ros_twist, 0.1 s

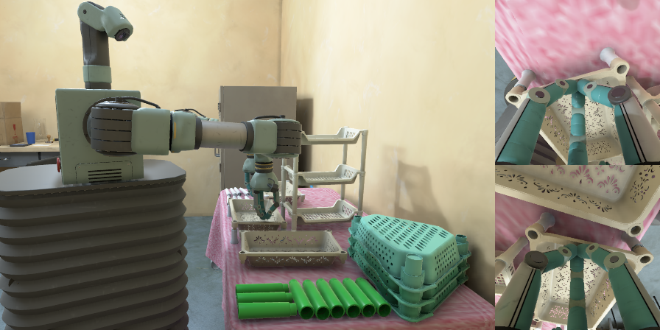R 513 14 93, 4 2 -100, -78 63 -2, 0, tips 0 -8 147, 6 3 147, -7 3 147. L 611 275 93, 2 -4 -100, 100 -10 2, 0, tips 0 8 146, 5 -4 147, -8 -3 146. Base. Camera -30 -961 459, 43 88 -17, 90 -44 1

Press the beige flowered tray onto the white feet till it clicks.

right_twist: {linear: {x: -0.184, y: 0.066, z: 0.020}, angular: {x: -0.03, y: 0.06, z: 0.14}}
right_gripper: {position: 0.001}
right_thumb: {thumb_x: 0.000, thumb_y: 0.000, thumb_z: 0.000}
right_index: {index_x: 0.000, index_y: 0.000, index_z: 0.000}
right_middle: {middle_x: 0.000, middle_y: 0.000, middle_z: 0.000}
left_twist: {linear: {x: -0.187, y: 0.073, z: 0.021}, angular: {x: 0.11, y: -0.01, z: 0.00}}
left_gripper: {position: 0.000}
left_thumb: {thumb_x: 0.000, thumb_y: 0.000, thumb_z: 0.000}
left_index: {index_x: 0.000, index_y: 0.000, index_z: 0.000}
left_middle: {middle_x: 0.000, middle_y: 0.000, middle_z: 0.000}
cmd_vel: {linear: {x: 0.000, y: 0.000}, angular: {z: 0.00}}
